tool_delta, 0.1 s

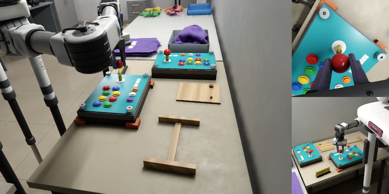R -135 349 837, 1 100 -1, 79 -1 62, 33. Base. Camera 480, -4 52 85, 100 7 0

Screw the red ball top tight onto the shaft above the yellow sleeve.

R503498504500500500467 B500500500
